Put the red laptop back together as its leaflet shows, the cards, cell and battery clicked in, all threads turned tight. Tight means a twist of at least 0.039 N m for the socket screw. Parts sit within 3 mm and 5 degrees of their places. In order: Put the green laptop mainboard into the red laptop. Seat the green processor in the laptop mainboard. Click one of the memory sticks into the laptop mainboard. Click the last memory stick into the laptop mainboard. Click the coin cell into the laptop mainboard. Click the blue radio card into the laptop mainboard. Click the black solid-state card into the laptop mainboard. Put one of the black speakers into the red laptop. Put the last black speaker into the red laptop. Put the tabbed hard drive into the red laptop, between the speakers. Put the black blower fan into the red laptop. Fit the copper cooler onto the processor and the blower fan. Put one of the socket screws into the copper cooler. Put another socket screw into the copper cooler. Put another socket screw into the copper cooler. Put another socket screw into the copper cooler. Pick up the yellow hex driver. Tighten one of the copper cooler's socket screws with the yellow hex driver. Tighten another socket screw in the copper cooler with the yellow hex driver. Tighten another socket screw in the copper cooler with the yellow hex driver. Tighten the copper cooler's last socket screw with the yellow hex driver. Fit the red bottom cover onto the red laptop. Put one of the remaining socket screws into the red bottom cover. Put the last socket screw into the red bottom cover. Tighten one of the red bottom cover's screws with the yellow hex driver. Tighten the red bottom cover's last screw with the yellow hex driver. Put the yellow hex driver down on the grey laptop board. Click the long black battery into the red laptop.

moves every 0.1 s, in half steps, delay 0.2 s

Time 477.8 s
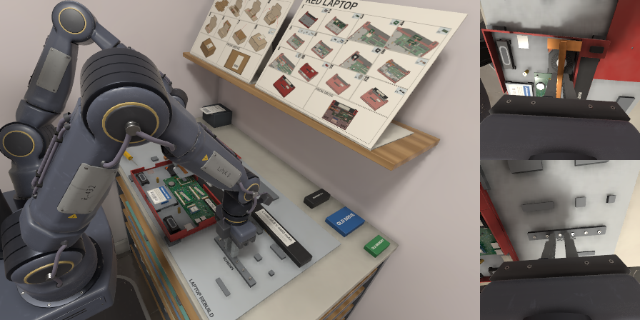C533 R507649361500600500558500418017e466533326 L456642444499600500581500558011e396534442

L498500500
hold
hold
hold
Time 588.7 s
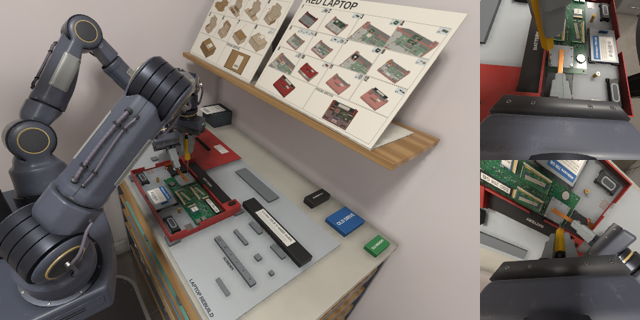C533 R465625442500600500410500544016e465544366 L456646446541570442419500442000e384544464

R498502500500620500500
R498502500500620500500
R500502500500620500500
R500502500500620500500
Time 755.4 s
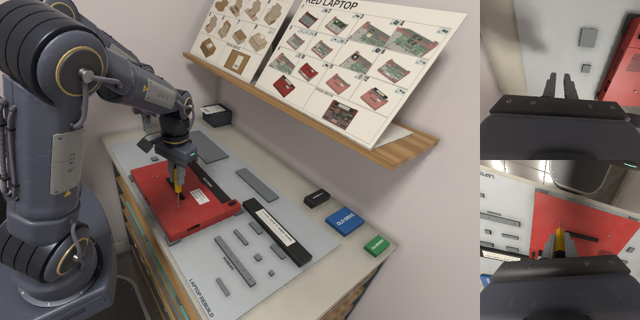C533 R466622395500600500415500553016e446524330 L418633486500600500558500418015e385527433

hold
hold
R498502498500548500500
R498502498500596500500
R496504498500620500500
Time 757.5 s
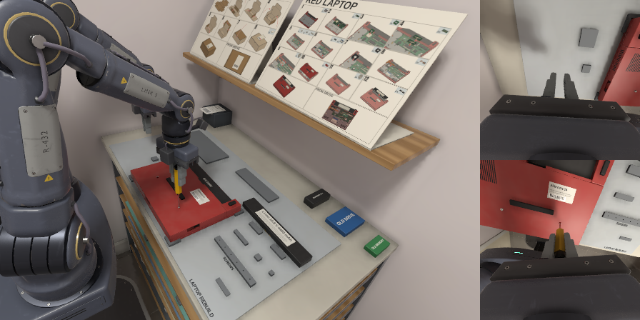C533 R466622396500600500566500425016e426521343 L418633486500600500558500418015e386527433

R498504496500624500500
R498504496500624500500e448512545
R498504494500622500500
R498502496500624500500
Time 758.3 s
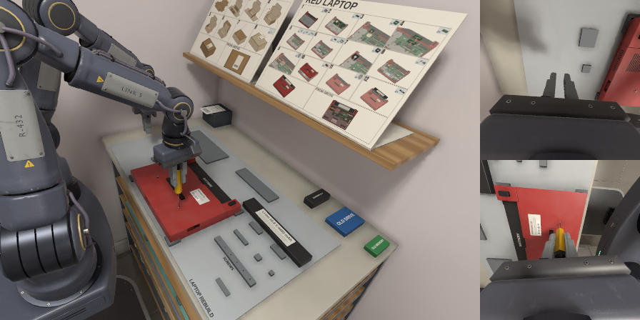C533 R466622395500600501416500446016e406528360 L418633486500600500558500418015e386526433

R496502496500624500500
R496502496500624500500
R496502498498614500500
R498502498498574500500
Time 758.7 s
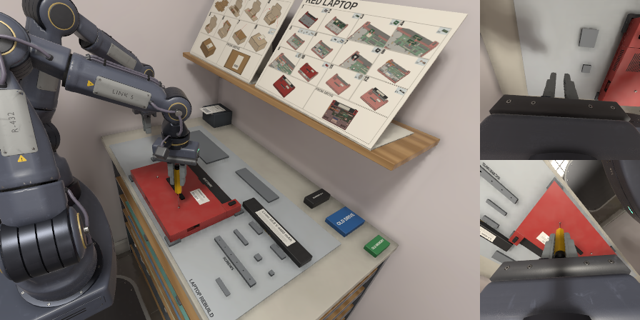C533 R466622395500600501404500529016e396536371 L418633486500600500558500418015e385527433

R498500498498526500500
R500496496500484500500
R500494496500452500500
R500492496500418500500
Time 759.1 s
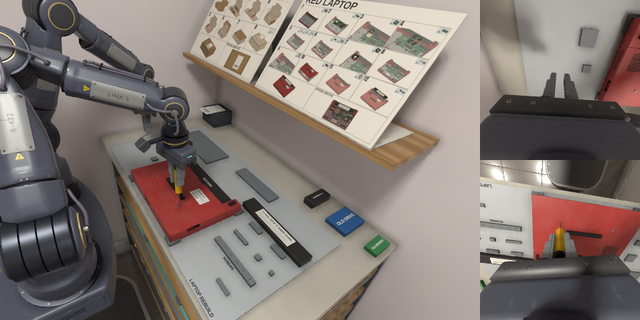C533 R466622395500600500424500565016e393540375 L418633486500600500558500418015e385527433

R500494496500392500500
R502496498500378500500
R502498498500374500500e546460448
R502498500500376500500
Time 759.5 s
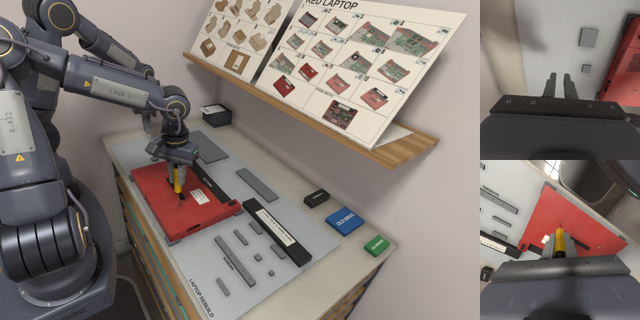C533 R466621395500600500400500508016e400531365 L418633486500600500558500418015e385527433

R502498500500376500500
R502498500500378500500
R500498500500374500500
R500498500500378500500
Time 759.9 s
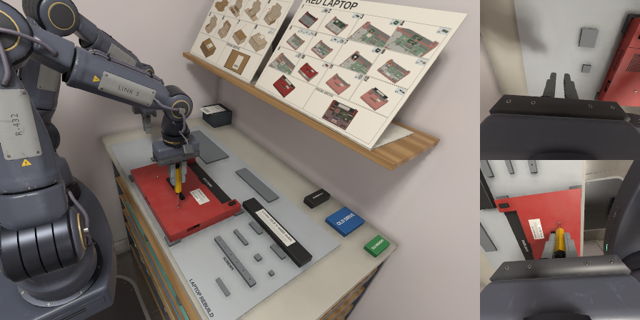C533 R466621395500600500432500427016e411525354 L418633486500600500558500418015e385527433

R498498500500376500500e549486460
R498500500500376500500
R498500500500374500500
R498498500500374500500e542496470
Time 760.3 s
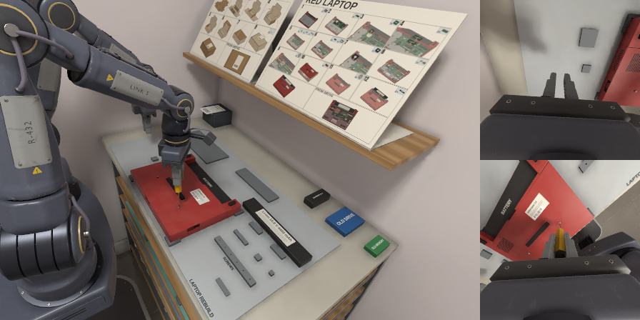C533 R466621396500600500513500401016e422522345 L418633486500600500558500418015e385526433

R498498500500376500500
R498498498500376500500
R498498498500376500500
R496498498500376500500e527502484
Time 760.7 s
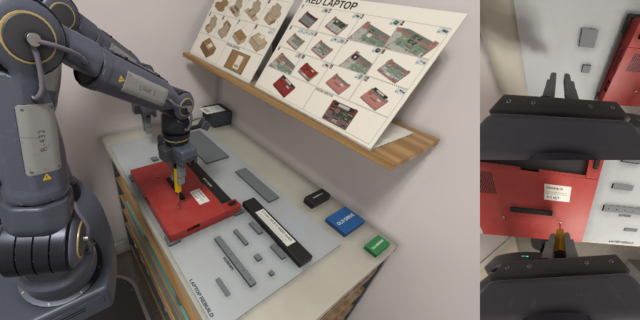C533 R466621396500600500586500449016e430521339 L418633486500600500558500418015e385526433

R496500498500376500500
R496500498500376500500
R498498496500374500500
R498498496500374500500e519504486
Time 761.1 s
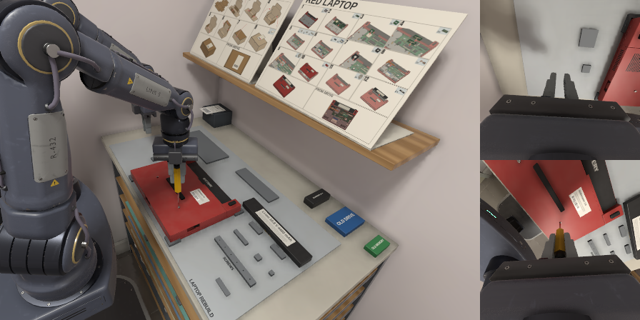C533 R466621396500600500594500534016e436521336 L418633486500600500558500418015e385526433

R498498496500376500500
R498500496500376500500
R498500496500376500500
R500498496500376500500
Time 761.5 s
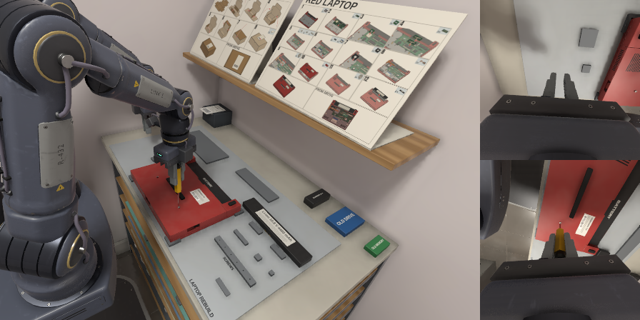C533 R466621396500600500531500595016e441522333 L418633486500600500558500418015e385527433

R500498496502374500500e513502491
R500500498502374500500
R500502498500382498500
R500506498500424498500
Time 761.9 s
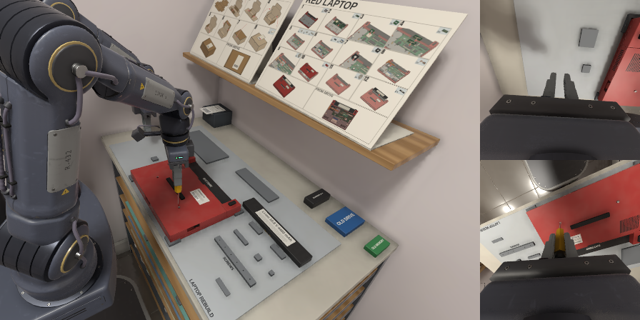C533 R466621395500600500446500584016e444523331 L418633486500600500558500418015e385526433

R498508498500470500500
R498506498
hold
R500502498500500500500
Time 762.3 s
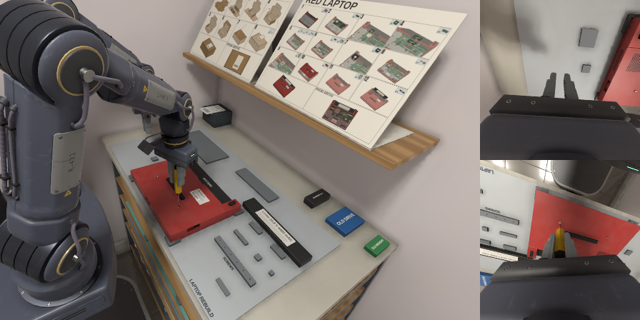C533 R466622395500600500415500552016e445523331 L418633486500600500558500418015e385526433

hold
R498502498500508500500
R498502498500548500500
R498502498500592500500
R498502498500616500500
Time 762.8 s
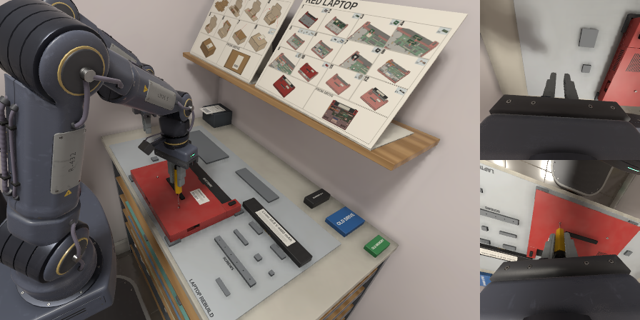C533 R466622395500600500417500556016e445523331 L418633486500600500558500418015e386526433

R498502498500624500500e479496514
R498502500500626500500
R498502500500624500500
R498502500500622502500
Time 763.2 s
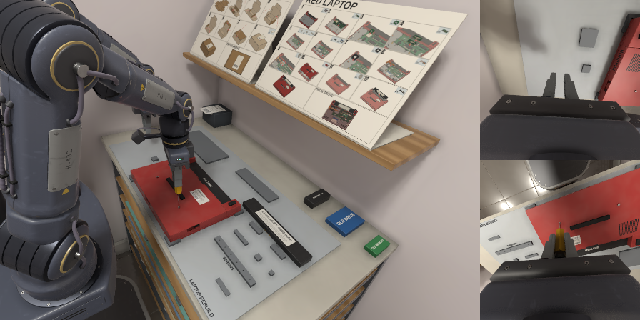C533 R466622395500600500484500599016e441523333 L418633486500600500558500418015e385527433

R500502500500622502500e477496518
R500502500500622500500
R500502500500622500500
R500502498500624500500
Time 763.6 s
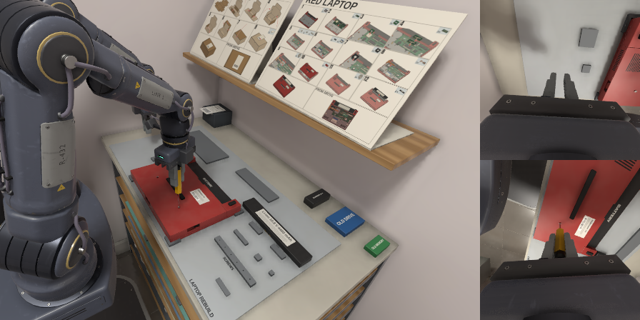C533 R466622396500600500564500577016e437522336 L418633486500600500558500418015e385527433

R500502498500624500500e472498522
R500502498500624500500
R500502498500624500500
R500502496500622500500e466500527
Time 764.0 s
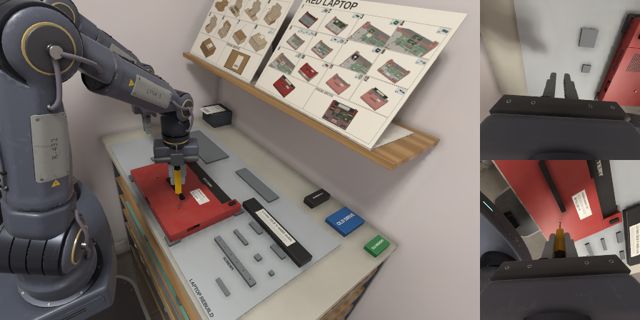C533 R466622396500600500600500501016e432521339 L418633486500600500558500418015e385527433

R500502496500622500500
R500502496500622500500
R500502496500622500500e457506536
R500502496500622500500
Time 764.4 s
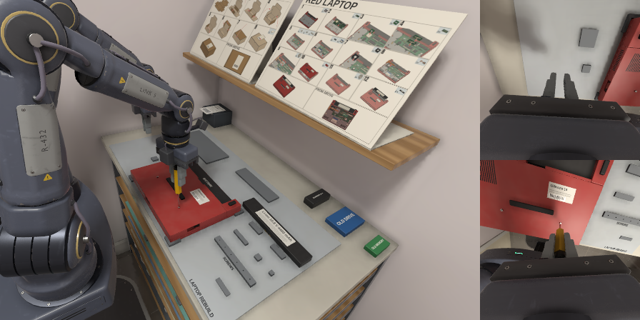C533 R466622396500600500574500432016e427521342 L418633486500600500558500419015e386526433

R500502496500622500500
R499502494500622500500e448516547
R498502494500622500500
R498502494500624500500
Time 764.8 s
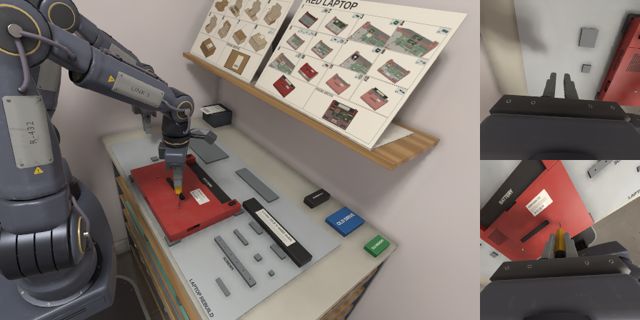C533 R467622396500600500486500401016e416523351 L418633486500600500558500418015e386527433

R498502496498624500500
R498502496498624500500
R496502496498622500500
R496502496500622498500
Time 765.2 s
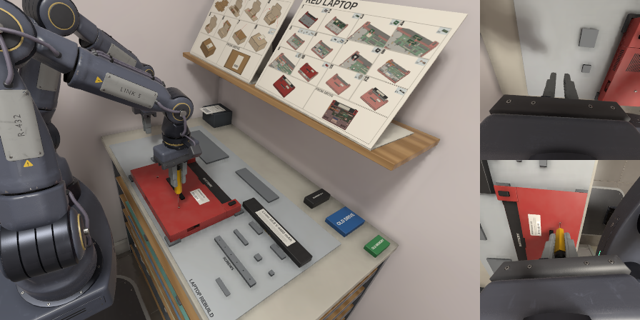C533 R466622395499600501416500446016e405528361 L418633486500600500558500418015e385527433

R496502496500624500500e449552564
R496502498498624500500
R498502498498616500500
R498502498498576500500
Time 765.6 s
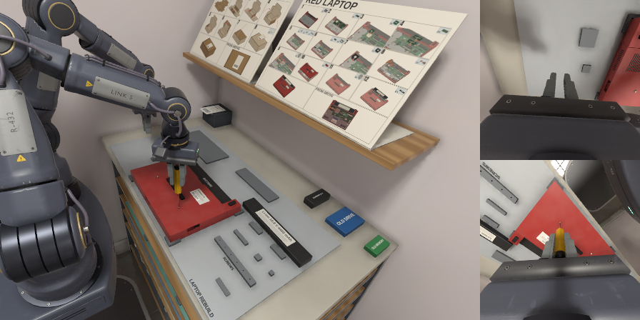C533 R466622395500600501402500518016e397535369 L418633486500600500558500418015e385527433

R498500496500528500500
R500496496500484500500
R500494496500452500500
R500492496498418500500
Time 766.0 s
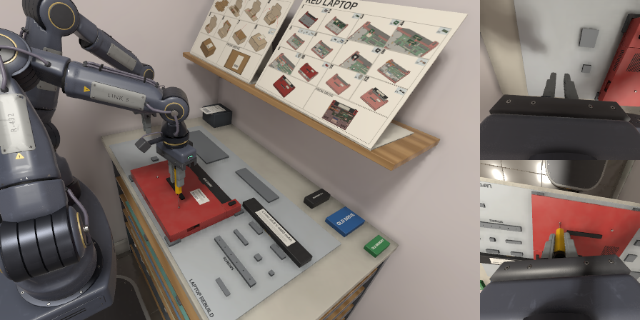C533 R466622395500600501424500565016e393541376 L418633486500600500558500418015e385527433

R500494496500394500500
R502496498500380500500
R502498498500376500500
R502498500500376500500
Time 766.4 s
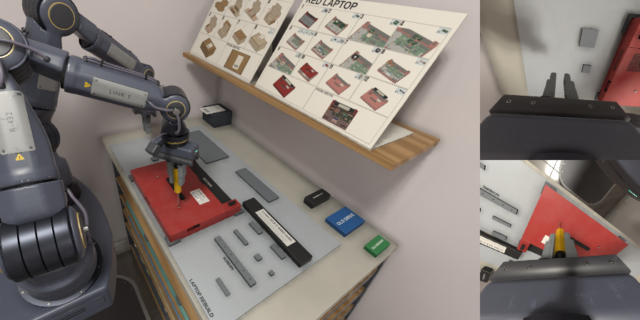C533 R466621395500600500400500508016e399532366 L418633486500600500558500418015e385527433

R502498500500374500500
R500498500500376500500e550472450
R500498500500376500500
R500498500500376500500
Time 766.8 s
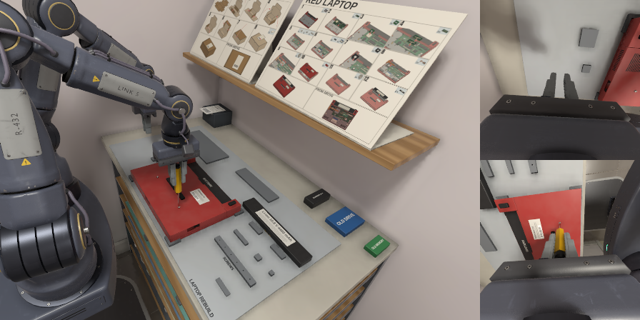C533 R466621395500600500424500435016e408526358 L418633486500600500558500418015e385527433

R500498500500374500500e553484457
R498498500500376500500
R498498500500376500500
R498498500500374500500e544496468
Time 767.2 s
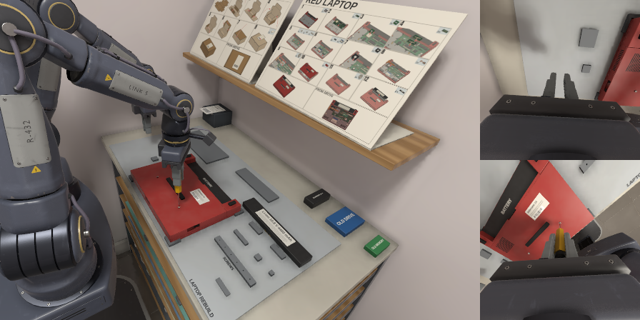C533 R467621396500600500514500401016e421522346 L418633486500600500558500418015e385526433

R498498500500376500500
R496500498500378500500
R498500498500374500500e532500479
R498498498500376500500
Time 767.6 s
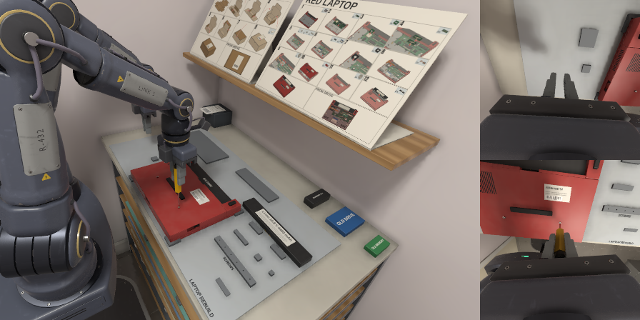C533 R466621396500600500586500449016e430521340 L418633486500600500558500418015e385526433

R496498498500378500500
R496498498500376500500
R498500496500378500500
R498498496500378500500e517502489
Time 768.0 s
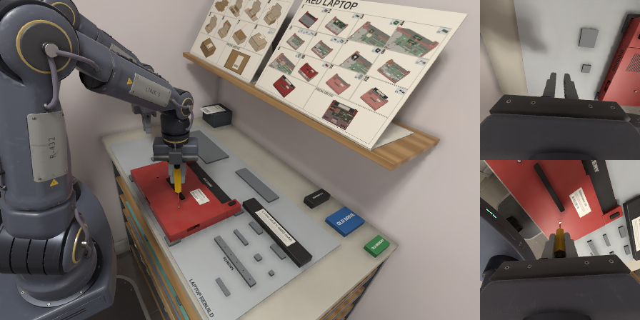C533 R466621396500600500593500536016e436521336 L418633486500600500558500418015e385526433

R498498496500376498500
R498498496500374498500
R498500496500374500500
R500500496500376500500
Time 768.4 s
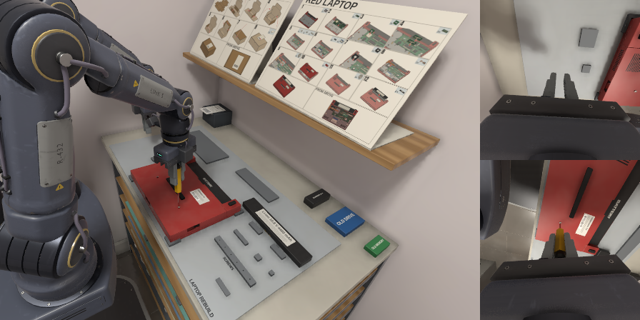C533 R466621396500600500532500595016e440522333 L418633486500600500558500418015e385526433

R500500496500378500500
R500500496500374500500e513504493
R500500498500382500500
R500504498500422500500
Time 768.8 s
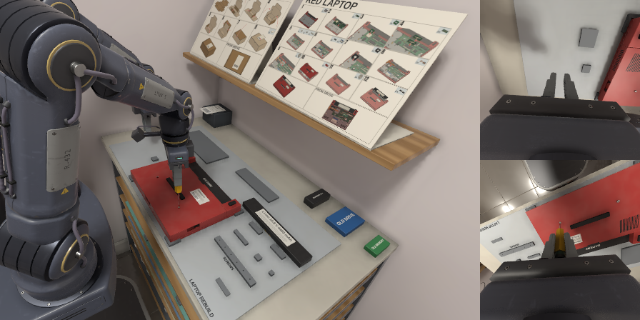C533 R466621395500600500447500585016e444523331 L418633486500600500558500418015e385526433

R500508498
hold
R498502498
R498502498500500500500
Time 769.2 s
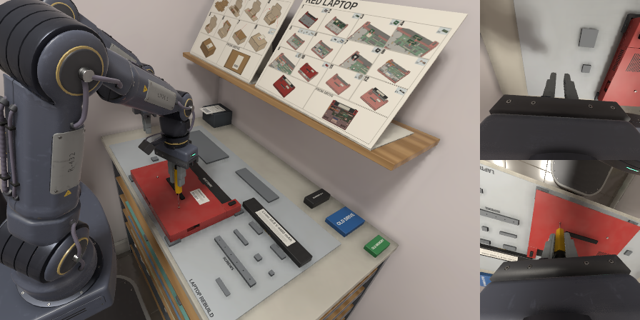C533 R466622395500600500415500552016e445523331 L418633486500600500558500418015e385526433

hold
R498502498500508500500
R498502498500548500500
R498502498500592500500
R498502498500618500500e481494514
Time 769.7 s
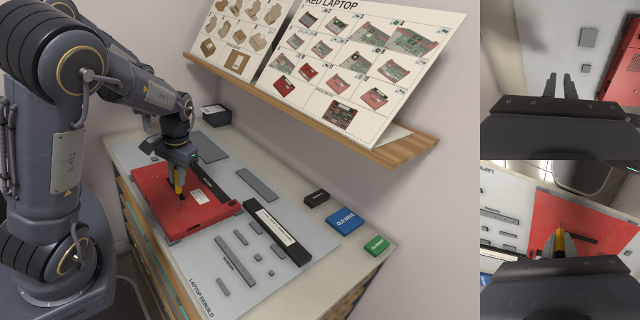C533 R466622395500600500417500556016e445523331 L418633486500600500558500418015e385527433

R498502500500622500500
R498502500500624500500
R498502500500624500500
R500502500500622500500
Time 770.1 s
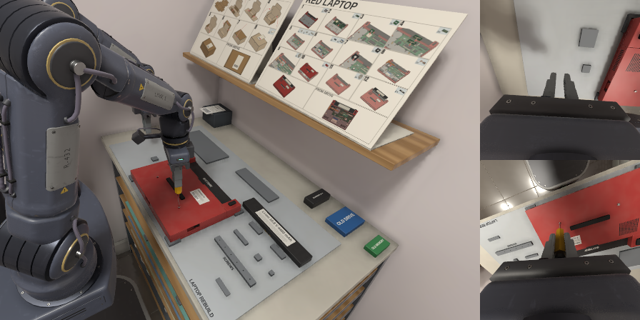C533 R466622395500600500483500599016e441522333 L418633486500600500558500419015e386526433

R500502500500622500500e476498520
R500502500500622500500
R500502498500622500500
R500502498500624500500
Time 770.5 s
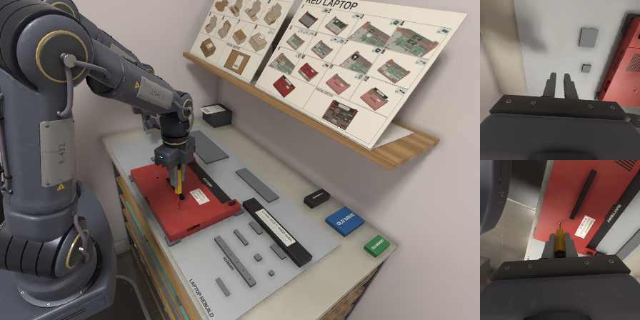C533 R466622396500600500564500577016e437522336 L418633486500600500558500418015e385527433

R502502498500622500500e472498524
R502502498500622500500
R502502498500624500500
R500502496500624500500e464502529
